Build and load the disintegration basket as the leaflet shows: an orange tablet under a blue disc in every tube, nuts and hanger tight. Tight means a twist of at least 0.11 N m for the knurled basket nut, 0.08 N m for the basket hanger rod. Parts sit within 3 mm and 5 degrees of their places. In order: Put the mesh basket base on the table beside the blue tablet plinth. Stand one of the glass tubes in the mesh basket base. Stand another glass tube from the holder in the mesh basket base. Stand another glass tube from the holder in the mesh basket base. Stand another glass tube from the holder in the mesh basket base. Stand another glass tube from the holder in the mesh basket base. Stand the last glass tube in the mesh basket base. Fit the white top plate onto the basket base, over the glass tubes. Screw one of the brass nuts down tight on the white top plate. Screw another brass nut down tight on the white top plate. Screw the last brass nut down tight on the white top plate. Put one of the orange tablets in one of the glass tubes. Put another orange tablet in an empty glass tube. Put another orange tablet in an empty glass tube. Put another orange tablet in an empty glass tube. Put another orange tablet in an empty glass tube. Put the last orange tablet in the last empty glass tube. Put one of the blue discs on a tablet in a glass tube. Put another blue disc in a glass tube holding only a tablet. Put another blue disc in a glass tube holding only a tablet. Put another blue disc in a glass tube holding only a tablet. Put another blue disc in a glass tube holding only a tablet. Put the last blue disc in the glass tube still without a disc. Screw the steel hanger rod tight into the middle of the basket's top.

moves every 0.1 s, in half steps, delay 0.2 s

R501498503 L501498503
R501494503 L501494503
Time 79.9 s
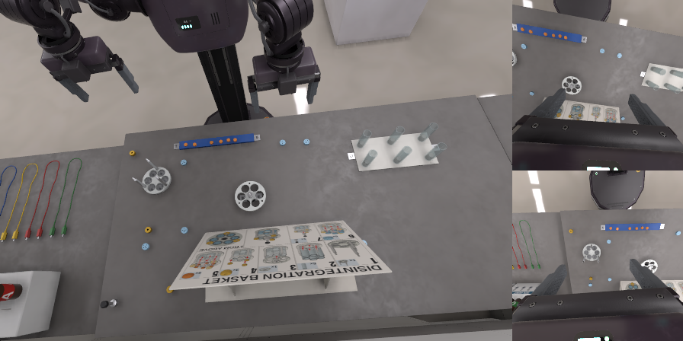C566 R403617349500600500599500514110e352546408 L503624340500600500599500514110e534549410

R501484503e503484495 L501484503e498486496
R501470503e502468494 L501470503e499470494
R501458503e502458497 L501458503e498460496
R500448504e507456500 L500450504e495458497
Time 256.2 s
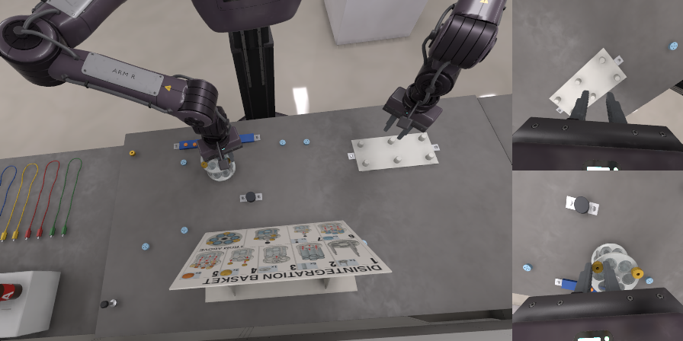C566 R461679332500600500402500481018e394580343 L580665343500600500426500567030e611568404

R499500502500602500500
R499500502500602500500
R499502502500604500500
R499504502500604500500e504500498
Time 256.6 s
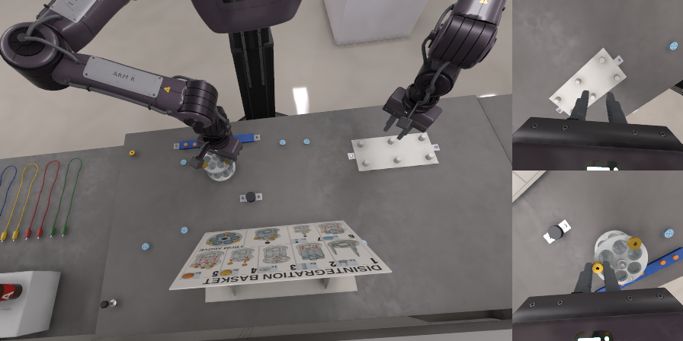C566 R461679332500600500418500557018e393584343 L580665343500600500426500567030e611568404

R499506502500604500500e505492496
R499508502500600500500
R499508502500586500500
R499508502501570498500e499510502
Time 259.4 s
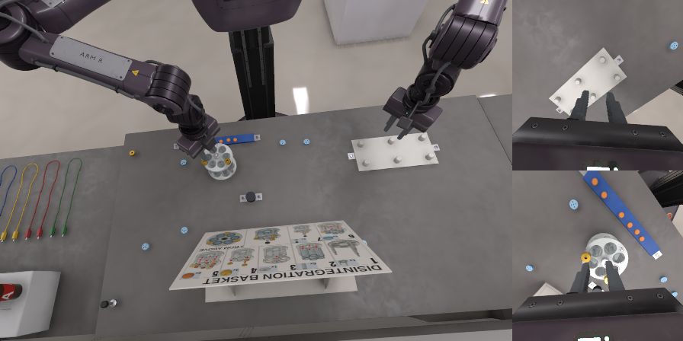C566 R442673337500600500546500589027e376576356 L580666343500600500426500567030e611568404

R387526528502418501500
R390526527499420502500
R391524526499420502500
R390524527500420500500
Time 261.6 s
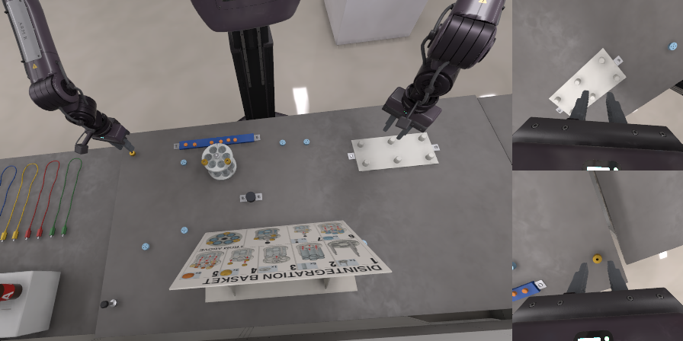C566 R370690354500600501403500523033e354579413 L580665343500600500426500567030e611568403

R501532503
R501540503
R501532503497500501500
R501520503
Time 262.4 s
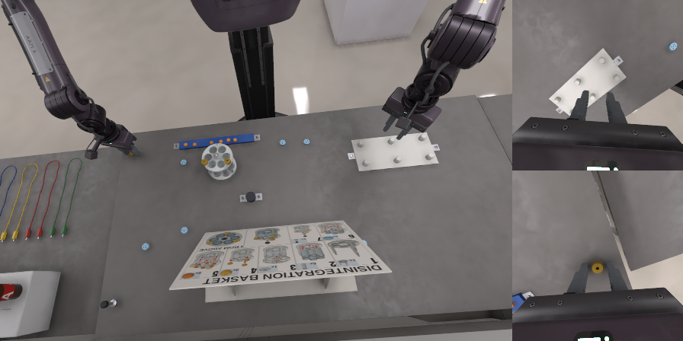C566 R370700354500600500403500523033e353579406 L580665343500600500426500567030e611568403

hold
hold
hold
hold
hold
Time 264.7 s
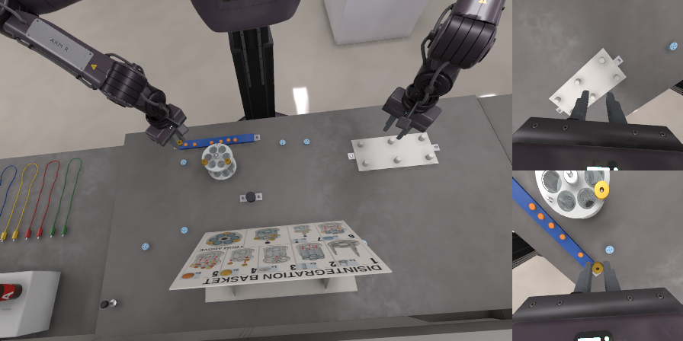C566 R428677349500600499462499407019e364581372 L580665343500600500426500567030e611568403

R604474497500428500500e593474398
R574490499501448498500e577470428
R542504498501470498500e545492460
R516508501501488498500
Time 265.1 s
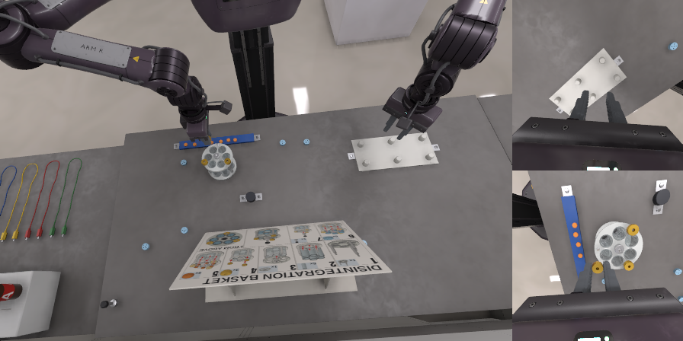C566 R450672348500600500514500401019e382576350 L580666343500600500426500567030e611568403

hold
R496500502498500499500
hold
hold
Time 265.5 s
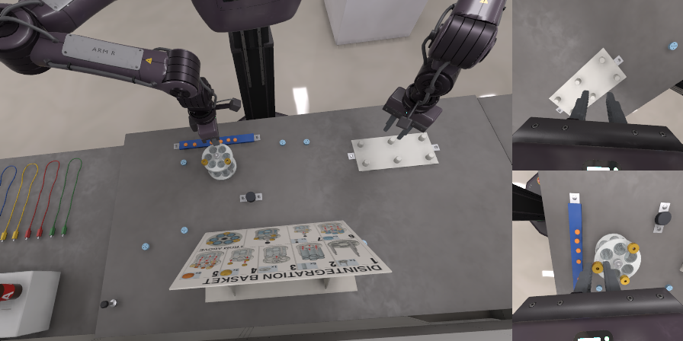C566 R452673348500600500520500402019e384577349 L580665343500600500426500567030e611568404

hold
hold
R497500501
hold
R496498502
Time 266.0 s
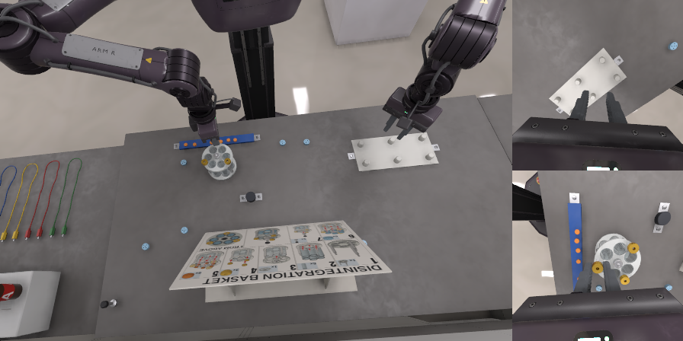C566 R452673348500600500520500402019e384577349 L580666343500600500426500567030e611568404

hold
hold
R499500502
R499506502
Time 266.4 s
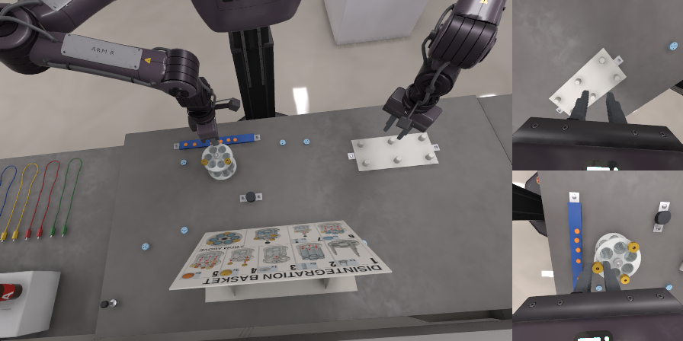C566 R452673348500600500520500402019e384577349 L580665343500600500426500567030e611568404

R499516502
R499520502
R499518502
R499514502
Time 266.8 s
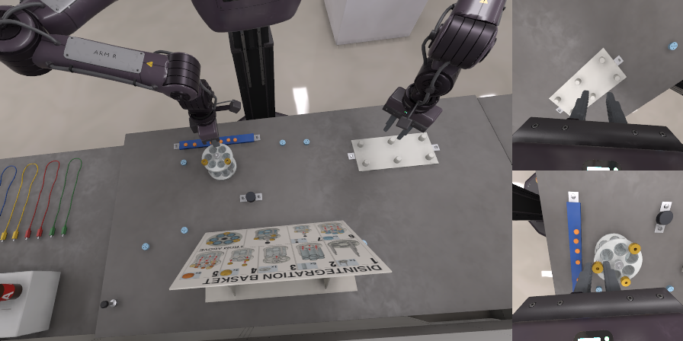C566 R452676348500600500520500402019e384578349 L580665343500600500426500567030e611568404

R498512503
R499508502
hold
hold
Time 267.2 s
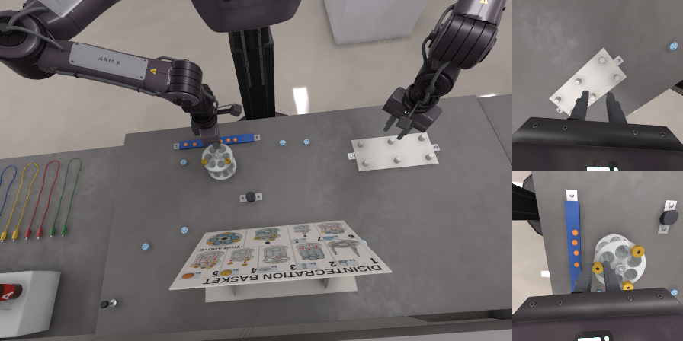C566 R452679348500600500520500402019e385580348 L580665343500600500426500567030e611568404

hold
R499502502500546500500
R499502502500592500500
R498500503500606500500
R498500503500608500500e499510502
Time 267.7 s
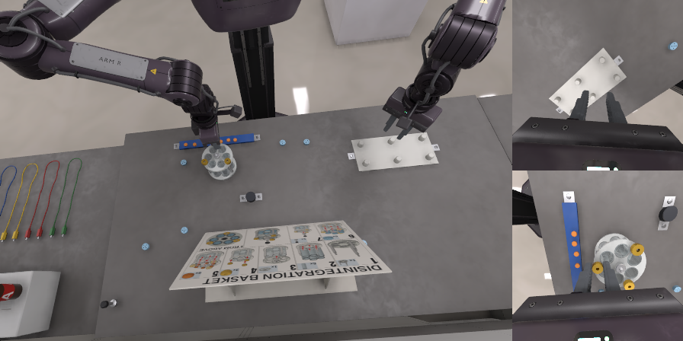C566 R452679348500600500506500400019e385581348 L580666343500600500426500567030e611568403

R498500503500608500500
R498500503500606500500
R498500503500606500500
R498500503500606500500e501500498
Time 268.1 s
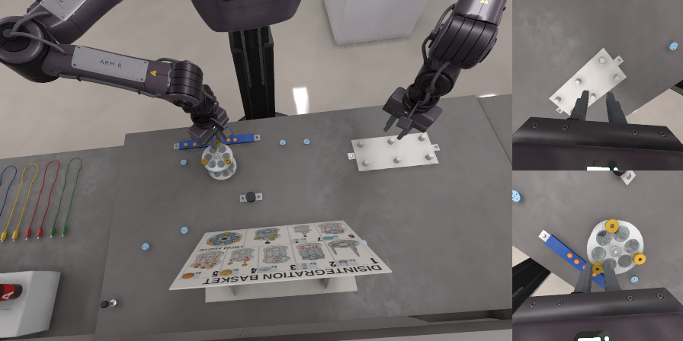C566 R452679348500600500423500436019e384584350 L580666343500600500426500567030e611568403

R499500502500606500500e507486493
R499500502500606500500
R499500502500608500500
R499500502500608500500e497506501
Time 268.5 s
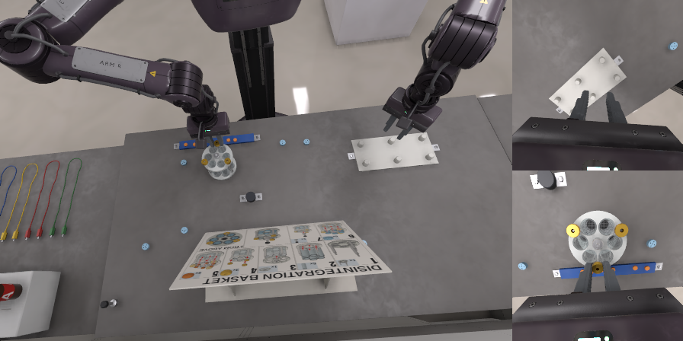C566 R452679348500600500400500502019e384584349 L580666343500600500426500567030e611568404

R499500502500606500500e503490495
R499500502500606500500e508492495
R499500502500606500500
R499500502500606500500
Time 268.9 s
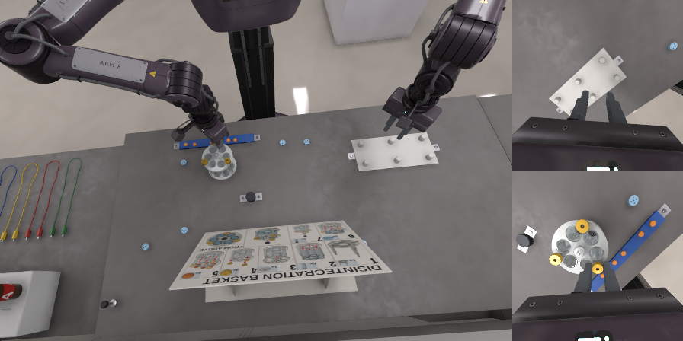C566 R452679348500600500442500582019e384584349 L580665343500600500426500567030e611568404

R499500502500608500500e505494496
R499500502500608500500e504484493
R499500502500606500500
R499500502500606500500
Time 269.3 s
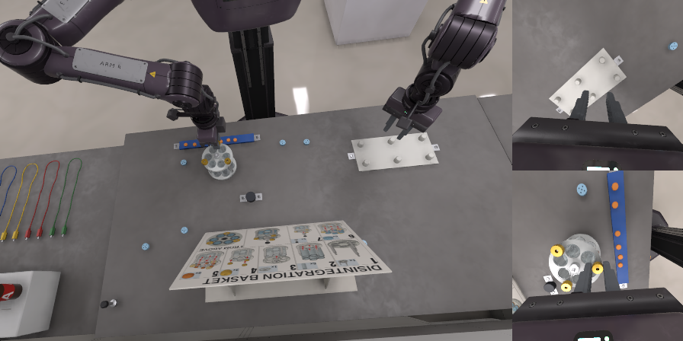C566 R452679348500600500511500599019e384584350 L580665343500600500426500567030e611568403

R499500502500606500500e499510502
R499500502498604499500
R499500502498590499500
R497500501500568500510
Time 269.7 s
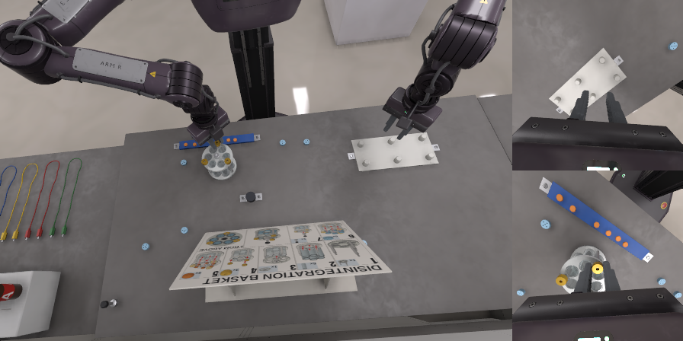C566 R452679348500600500580500560019e383585350 L580665343500600500426500567030e611568403

R497500501500536500506
R499500502500512500500
hold
hold
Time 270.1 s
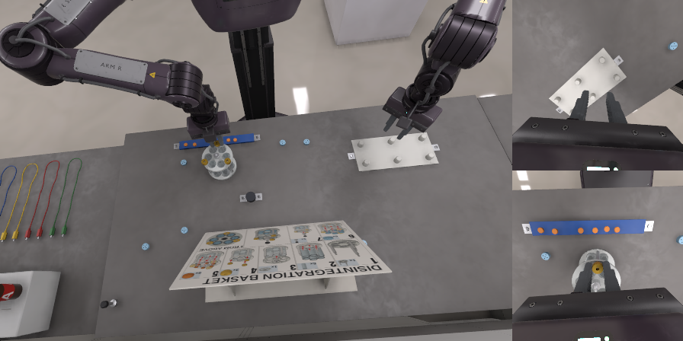C566 R452679348500600500599500512019e383587351 L580665343500600500426500567030e611568404

hold
R499498502500492500500
R499498502500454500500e503490495
R499500502500412500500
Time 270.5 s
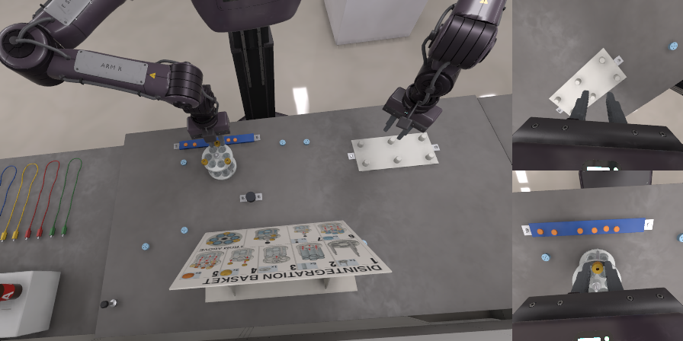C566 R452679348500600500599500512025e383587351 L580666343500600500426500567030e611568403

R499500502500396500500
R499498502500394500500e503488495
R499498502500392500500
R498500503500392500500e506486494
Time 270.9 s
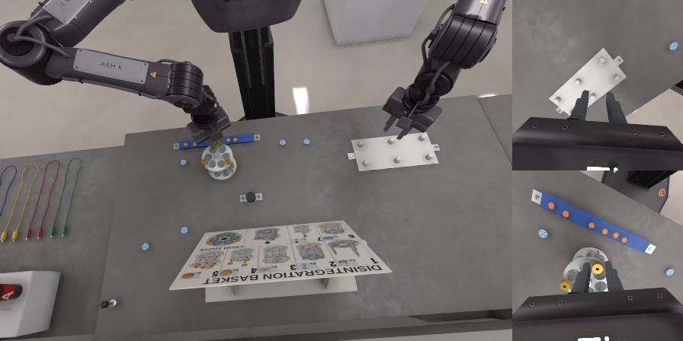C566 R452679348500600500572500570025e384585350 L580665343500600500426500567030e611568404

R498500503500392500500
R499498502500392500500
R499498502500394500500e503488495
R496500502500394500500
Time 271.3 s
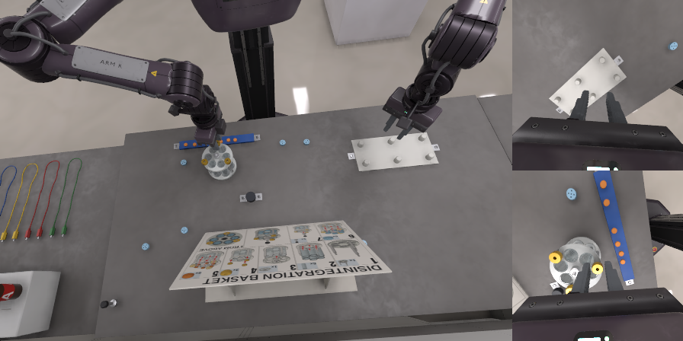C566 R452679348500600500506500600025e384583349 L580665343500600500426500567030e611568404

R497500501498392499500e502484497
R499500502500392500500
R499498502500392500500
R499498502500392500500
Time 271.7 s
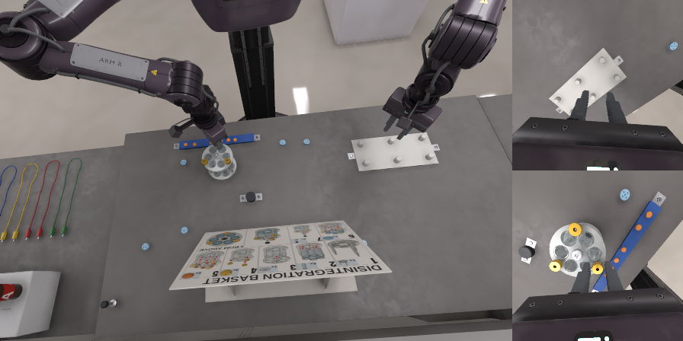C566 R452679348500600500424500564025e386579348 L580666343500600500426500567030e611568403

R499498502500394500500e508484495
R499500502500394500500
R499500502500392500500
R499498502500392500500e508484495
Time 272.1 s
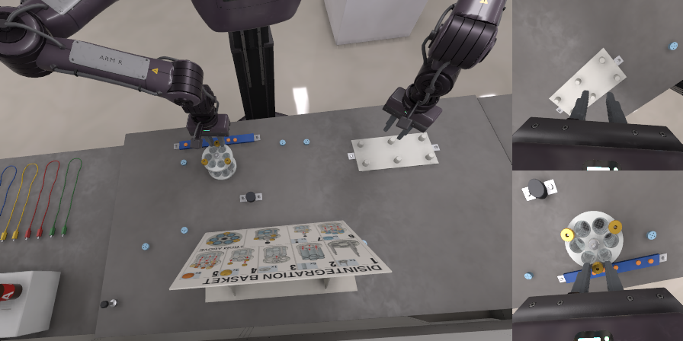C566 R452679348500600500401500487025e387576347 L580666343500600500426500567030e611568404

R499498502500394500500
R499500502501394498500e510482495
R496500502500392500500
R499498502500392500500
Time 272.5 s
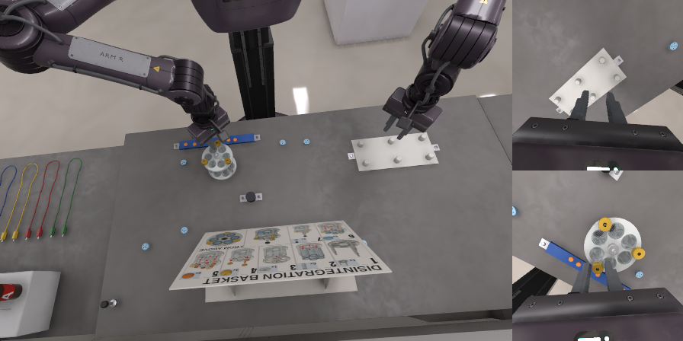C566 R452679348500600500435500424025e388574346 L580666343500600500426500567030e611568404

R499498502500392500500e500502500
R497500501500394500500
R496500502500394500500
R499498502500396500491
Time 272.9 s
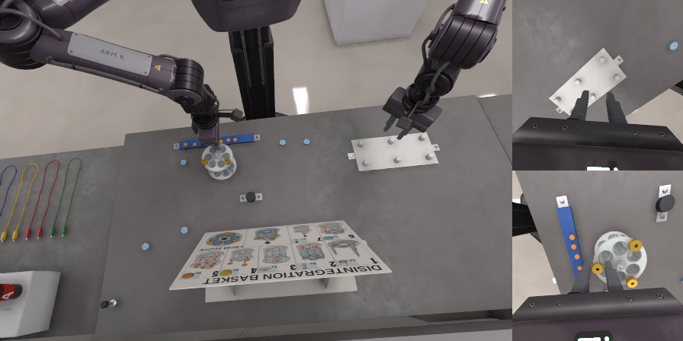C566 R452679348500600500522500403025e389571346 L580666343500600500426500567030e611568404

R501500503500410500500
R499500502500432500500
R497498501500462500500
R499498502
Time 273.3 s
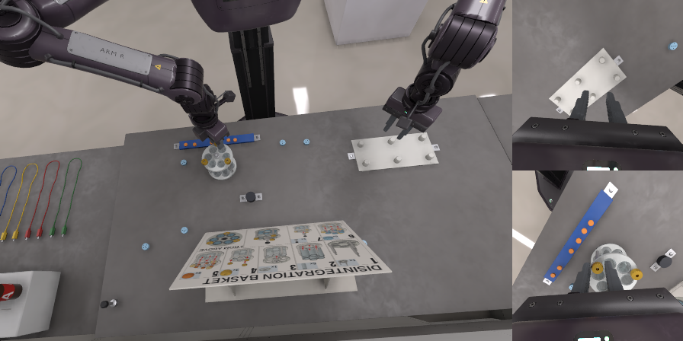C566 R452679348500600500582500442025e391569345 L580665343500600500426500567030e611568404

hold
hold
R499498502500500500495
hold
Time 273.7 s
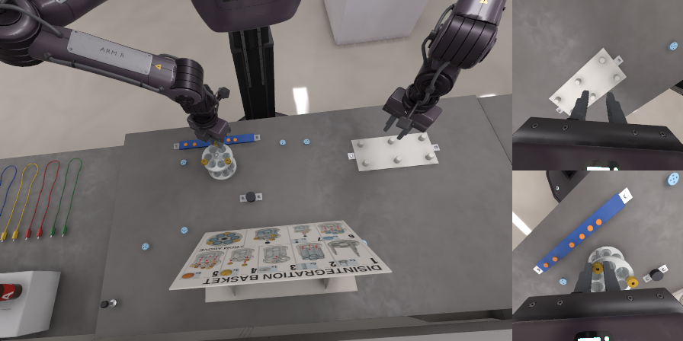C566 R452679348500600500587500451019e391569345 L580665343500600500426500567030e611568404

hold
R499498502501550498500
R499498502501600498500e490516505
R498498503500614500500
R496498502500614500500
R499498502500614500500e497514501
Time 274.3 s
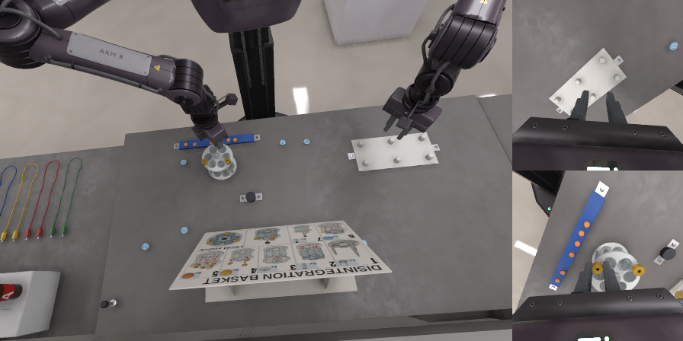C566 R452679348500600500554500416019e389571346 L580666343500600500426500567030e611568404

R499498502500614500500
R499498502500614500500
R497498501500614500500
R499498502500614500500e497512501
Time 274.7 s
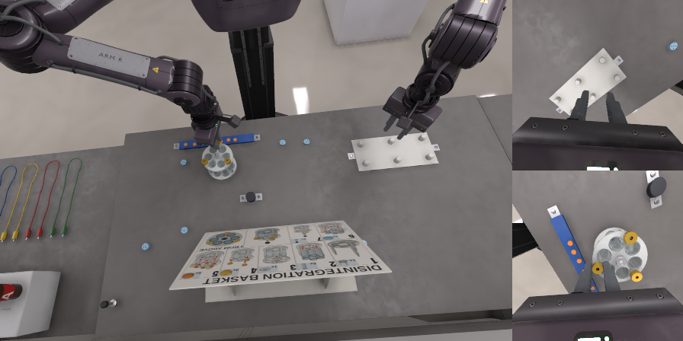C566 R452679348500600500459500409019e387575347 L580666343500600500426500567030e611568403

R499500502499614502500
R499498502499616502500
R497498501500616500500
R497500501500614500500e493510503
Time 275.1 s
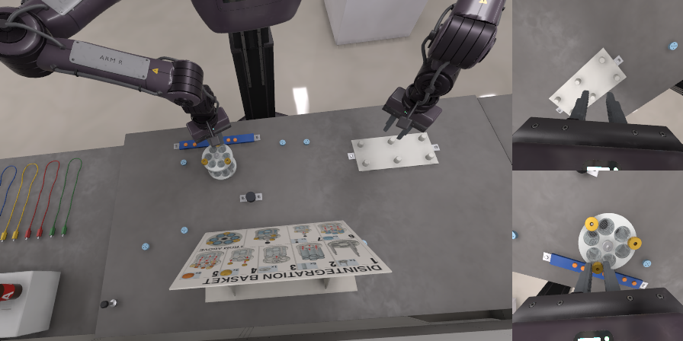C566 R452679348500600500403500475019e386579348 L580665343500600500426500567030e611568404

R499500502500614500500
R499498502500614500500
R498498503500616500500e498512503
R498498503500616500500
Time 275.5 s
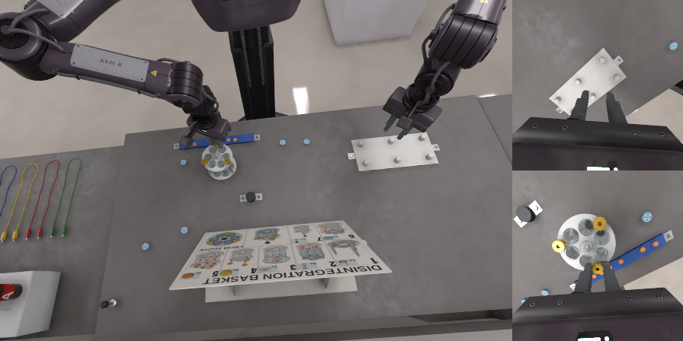C566 R452679348500600500413500549019e385581348 L580665343500600500426500567030e611568403

R499498502500614500500
R499498502500614500500e499510502
R499498502500614500500
R499498502500614500500e504498498
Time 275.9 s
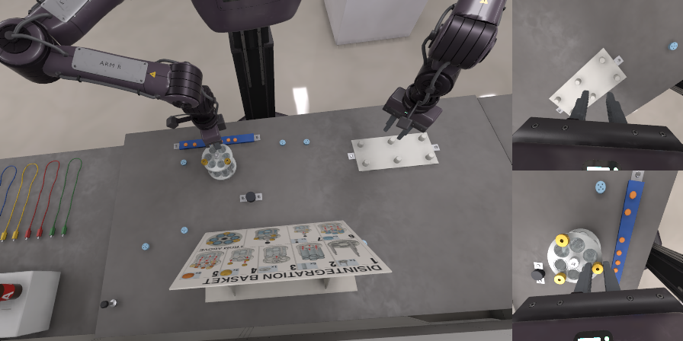C566 R452679348500600500495500600019e383585350 L580665343500600500426500567030e611568404

R499498502500616500500e508492495
R499498502500614500500
R499498502500612500500e500504500
R498498503500596500500
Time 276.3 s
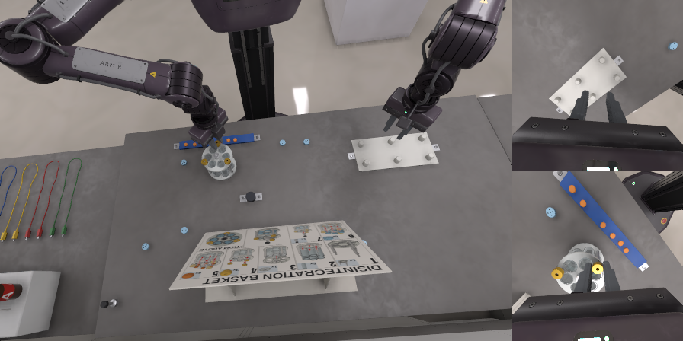C566 R452679348500600500566500575019e384584350 L580665343500600500426500567030e611568404

R498498503500572500510
R498498503500540500506
R499498502
hold
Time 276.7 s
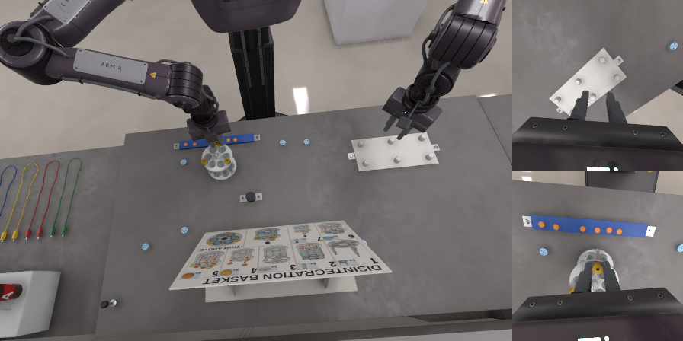C566 R452679348500600500598500518019e383586350 L580666343500600500426500567030e611568404

R499498502500500500500
hold
R497500501500492500500
R497500501500454500500
